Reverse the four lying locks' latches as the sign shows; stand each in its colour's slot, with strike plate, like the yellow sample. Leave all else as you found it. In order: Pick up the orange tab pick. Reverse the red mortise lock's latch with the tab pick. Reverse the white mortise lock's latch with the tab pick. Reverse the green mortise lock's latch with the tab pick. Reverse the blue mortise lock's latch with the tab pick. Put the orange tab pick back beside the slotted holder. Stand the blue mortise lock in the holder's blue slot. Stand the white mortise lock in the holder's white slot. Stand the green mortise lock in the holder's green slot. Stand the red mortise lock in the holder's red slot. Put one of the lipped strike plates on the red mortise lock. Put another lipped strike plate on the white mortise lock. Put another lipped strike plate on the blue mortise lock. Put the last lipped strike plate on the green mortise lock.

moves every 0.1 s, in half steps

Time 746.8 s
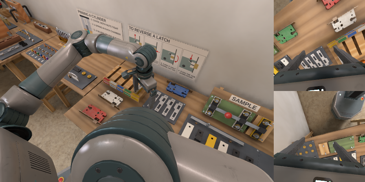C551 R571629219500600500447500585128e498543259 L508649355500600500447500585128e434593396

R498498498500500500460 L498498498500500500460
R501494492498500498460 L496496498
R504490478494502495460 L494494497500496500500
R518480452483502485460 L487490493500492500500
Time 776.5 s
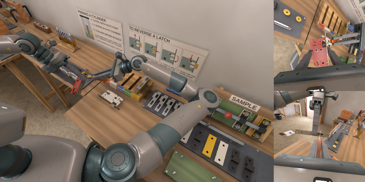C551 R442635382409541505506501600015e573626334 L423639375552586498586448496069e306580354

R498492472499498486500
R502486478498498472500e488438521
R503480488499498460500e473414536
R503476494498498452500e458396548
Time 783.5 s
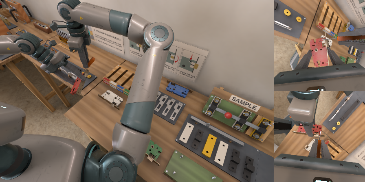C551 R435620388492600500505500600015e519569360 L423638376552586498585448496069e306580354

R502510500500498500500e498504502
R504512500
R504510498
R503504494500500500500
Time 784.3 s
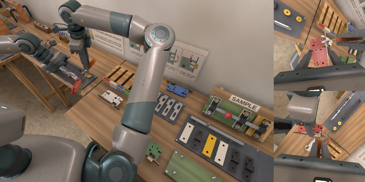C551 R435622386492600500505500600015e520569359 L423639376552586498585448496069e306580354

R501498482
R501498482
R500498480
R500498478
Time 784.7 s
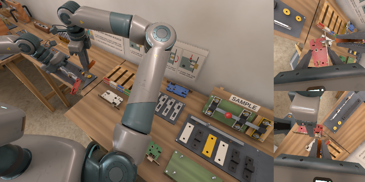C551 R435622385492600502506498600015e520568359 L423639375552586497585448496069e306580354

R500498476
R498498474
R498498472
hold
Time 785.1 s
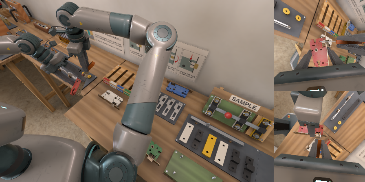C551 R435622383492600504507497600016e521568358 L423639374552586496586448496069e306580354

R499498482
R500498496
R501498510
R501496518
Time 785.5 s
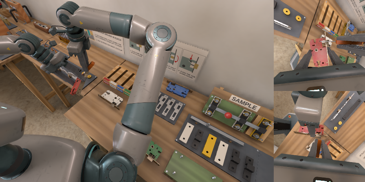C551 R435622384492600502506498600016e521568358 L423639375552586497586448496069e306580354

R502494520
R499488518
R497482516
R497484512
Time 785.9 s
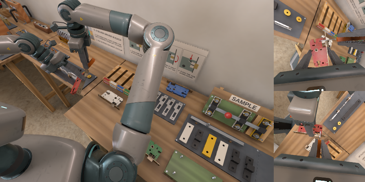C551 R435620387492600500505501600015e519569360 L423638376552586498585448496069e306580354

hold
hold
hold
hold
R502506496
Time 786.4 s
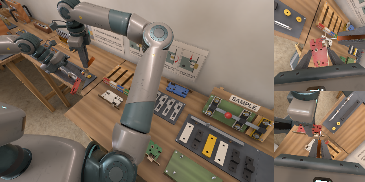C551 R434619388492600500505501600015e518569360 L423638376552586498585448496069e306580354

R504512496
R506514496
R506510498
R503504494
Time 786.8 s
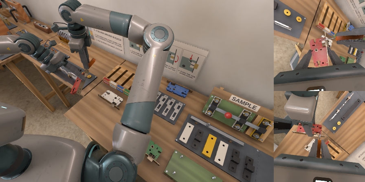C551 R435622388492600500505501600015e519570360 L423639376552586498585448496069e306580354

R501500490
R501500486
R501498484
R501498482
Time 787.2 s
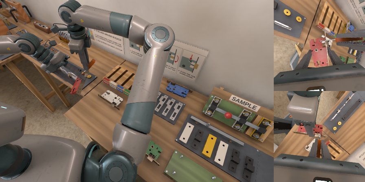C551 R435622386492600500505500600015e519570360 L423639376552586498585448496069e306580354

R501498482
R500498480
R500498478
R500498478
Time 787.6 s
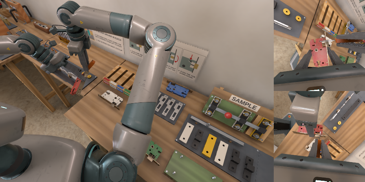C551 R435622385492600503506498600015e520569359 L423639375552586497585448496069e306580354

R500498476
R500498474
R500498472
R498498470
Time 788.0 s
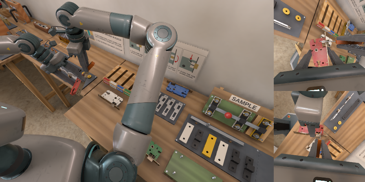C551 R435622383492600504507497600016e521568358 L423639374552586496585448496069e306580354

R498498472e498500500
hold
hold
R502498500
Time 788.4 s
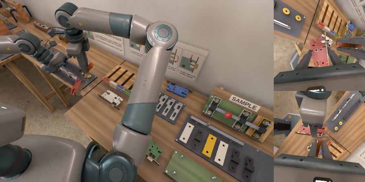C551 R435622381492600504507497600019e521567358 L423639375552586496585448496069e306580354

R503498516
R502498526
R502498526
R498490522
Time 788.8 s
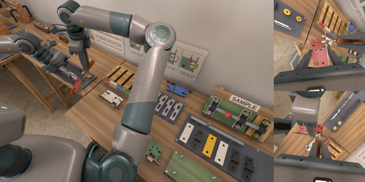C551 R435621386492600501506499600015e520568359 L423639376552586497586448496069e306580354

R497484518
R497484512
hold
hold
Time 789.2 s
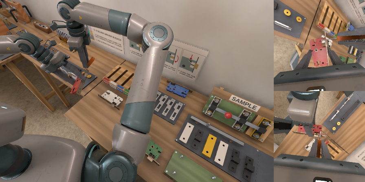C551 R434620388492600500505501600015e518568360 L423638376552586498585448496069e306580354

hold
hold
R504506496500500502500
R506512496
R508514495
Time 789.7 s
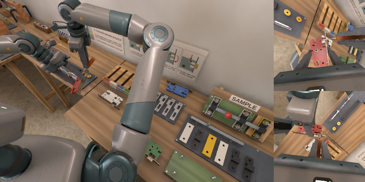C551 R435621388491600500505501600015e519569360 L423638376552586498585448496069e306580354

R506510496500500502500
R503504494
R503502490
R501500486
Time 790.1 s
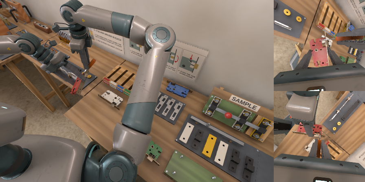C551 R435622387490600500505501600015e520570360 L423639376552586497586448496069e306580354

R501500484
R501498482
R501498482
R500498480
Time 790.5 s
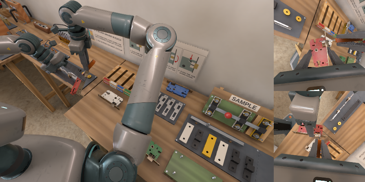C551 R435622386491600501506499600015e521569359 L423639375552586497585448496069e306580354

R500498478
R500498476
R500498474
R500498474
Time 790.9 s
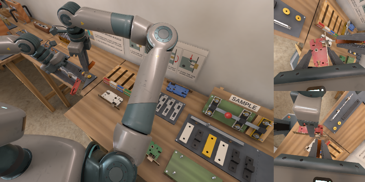C551 R435622384491600504507497600015e521568358 L423639375552586496586448496069e306580354

R500498472
R500498472
R500498472
R500498476
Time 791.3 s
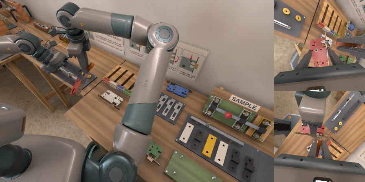C551 R435622381491600504507497600019e522568358 L423639375552586496585448496069e306580354

R501498484
R502500500
R501500516
R502498526
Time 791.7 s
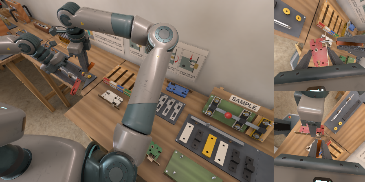C551 R435622383491600503506498600017e522568358 L422639375551586497586449496069e306580354

R500496526
R500490522
R497484516
R497484510
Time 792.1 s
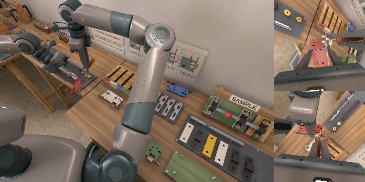C551 R435620387491600500505500600015e520569359 L423638376552586498585448496069e306580354

hold
hold
hold
hold
R506492500
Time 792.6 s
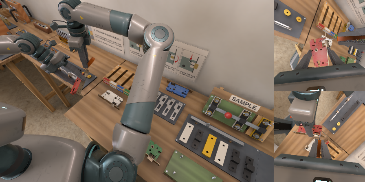C551 R434619388491600500505501600015e519569360 L423638376552586498585448496069e306580354

R510486499
R520474496500500502500e515490489
R530462494
R543452490
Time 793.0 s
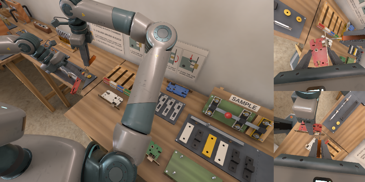C551 R437616387490600500505501600015e521568358 L423639376552586498585448496069e306580354

R554444494 L502496496
R569444504 L501504490502502504500
R582448519 L503516482503504510500
R599452536 L503538464506510524500
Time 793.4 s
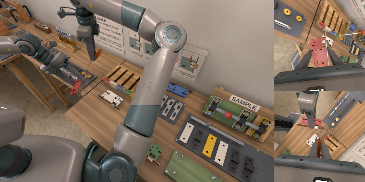C551 R448607389490599500505501600015e527566354 L423640374549587498587451495069e307579354

R614458549e550502478 L504558446509516535500
R623462558e548488468 L504580425510522549500
R625464560e541484466 L503592415511524555500
R615466557e531476465 L501598418508524553500
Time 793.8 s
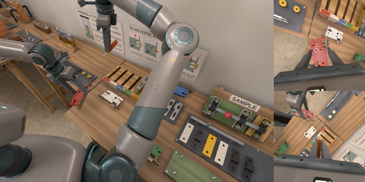C551 R467601398489599499504502600015e535565350 L423653363525597499595475482069e320572360

R603468552e522480472 L498596428506520546500
R578474540e513486483 L498588448503516532500
R554482528e505494494 L497578466502510520500
R529488514 L499564482
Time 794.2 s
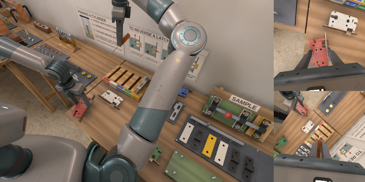C551 R479598405489599499504501600015e538562346 L423668355507600499596493474069e339569366

L497548490500502504500
R502496500 L498530496
L498516498
hold
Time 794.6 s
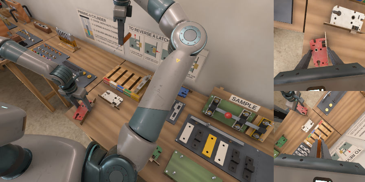C551 R480597405490599500505501600015e539562345 L423673355506600500596494474069e342573369

L500500498
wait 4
R496496498 L498496498
hold
hold
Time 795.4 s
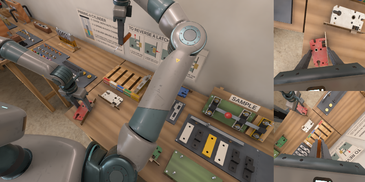C551 R480597405490599500505501600015e538562346 L423673355506600500596494473069e342573369

hold
R498498496 L498496496
hold
hold
L498498498500500500519
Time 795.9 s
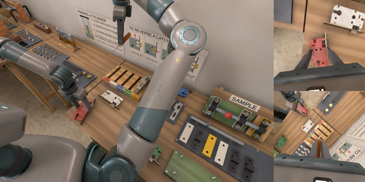C551 R480597405490599500505501600015e538562346 L423673355506600500596494473069e342573369

hold
hold
L500500498
hold
L500492498
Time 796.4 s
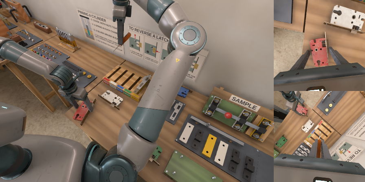C551 R480597405490599500505501600015e538562346 L423673355506600499596494473088e342573369

L500482498e499486492
L502464500500504500500
L506448502500510500500
L516444505502524502500
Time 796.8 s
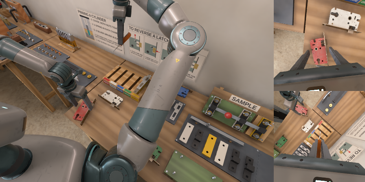C551 R480597405490599500505501600015e538562346 L423668355506600499595494471088e342570367

L529446510502540502500
L543462514502560502500
L556476519502574504500
L562486523500584504500
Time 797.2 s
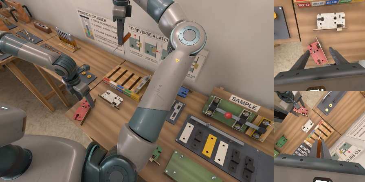C551 R480597405490599500505501600015e538562346 L430662358504600499581496442088e346569368

L564490525500588504500
L566492525500590502500e562536527
L564492523500592502500e564532523
L566492523500592500500e564532521
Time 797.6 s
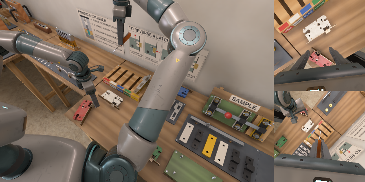C551 R480597405490599500505501600015e538562346 L440661362502600497550497413088e356574372

L564492525500592500500
L566492525500592500500
L566492525500592500500
L566492525498590500500
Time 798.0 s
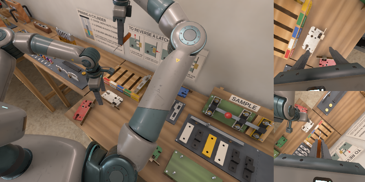C551 R480597405490599500505501600015e538562346 L452660366499600496495496400088e367579375

L564492525498590500500
L558494523498584500500
L552494520498576500500
L539494515498558500500
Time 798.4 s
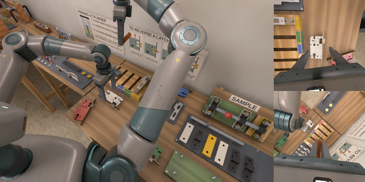C551 R480597405490599500505501600015e538562346 L461659370497600495452494412088e377585376

L527496510498540500500
L514496505500522500500
hold
hold
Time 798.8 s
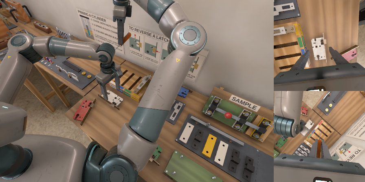C551 R480597405490599500505501600015e538562346 L464659371496600495441494420088e382586376

hold
hold
hold
hold
L496498498
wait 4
L498508498
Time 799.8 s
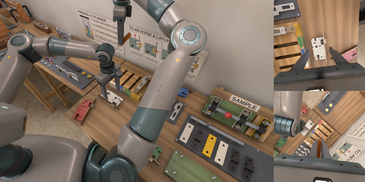C551 R480597405490599500505501600015e538562346 L464659371496600495441494420088e382586376

L498520500500502498500
L496540500
L496556500
L496564498e503534508
